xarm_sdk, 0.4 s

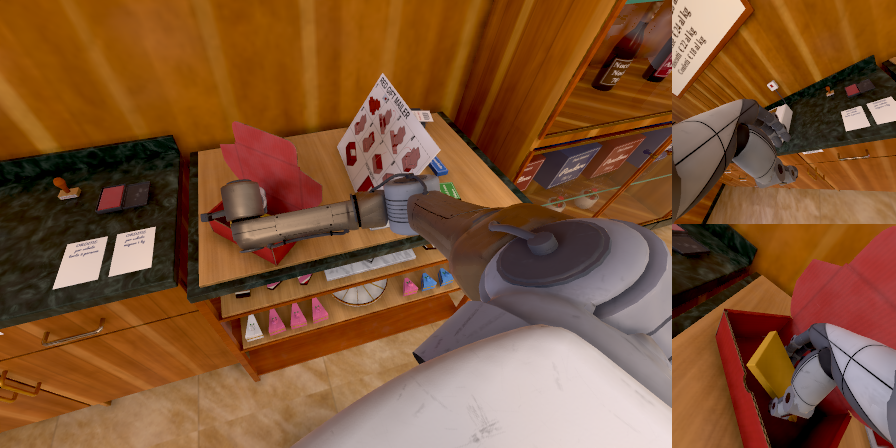R 697 -195 76, 4 -4 -100, 89 -44 6, 60, tips 12 10 134, 25 85 135, 6 87 136, -11 84 131. L 562 454 400, 21 1 -98, -97 -9 -21, 40, tips 14 -22 134, 25 -79 136, 6 -78 135, -11 -79 132. Base. Head -36 50. Camera 118 -44 719, 52 -38 -76, -59 -81 0
right.set_servo_cartesian([697.0, -195.0, 75.5, 176.7, 1.1, 63.5])
right.set_gripper_position(489)
right.move_thumb(12.0, 10.4, 133.8)
right.move_index(24.8, 85.3, 135.4)
right.move_middle(6.4, 87.1, 135.5)
right.move_ring(-10.7, 83.7, 131.3)
left.set_servo_cartesian([562.2, 454.4, 400.3, -167.7, -0.5, -84.9])
left.set_gripper_position(328)
left.move_thumb(13.9, -22.4, 134.4)
left.move_index(25.2, -79.0, 135.5)
left.move_middle(6.4, -78.3, 135.3)
left.move_ring(-10.9, -78.7, 131.7)
base.move(0.0, 0.0, 0.0)
head.move(-36.3, 49.6)

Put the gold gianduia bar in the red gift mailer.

right.set_servo_cartesian([702.8, -198.1, 66.0, 178.7, 5.2, 47.2])
right.set_gripper_position(366)
right.move_thumb(10.0, 25.4, 132.8)
right.move_index(24.0, 77.7, 134.6)
right.move_middle(6.3, 82.1, 134.8)
right.move_ring(-11.4, 82.7, 131.6)
left.set_servo_cartesian([562.3, 454.3, 400.4, -167.6, -0.5, -84.9])
left.set_gripper_position(329)
left.move_thumb(13.4, -22.1, 134.3)
left.move_index(24.5, -78.6, 135.0)
left.move_middle(6.4, -78.5, 135.4)
left.move_ring(-10.9, -78.8, 131.7)
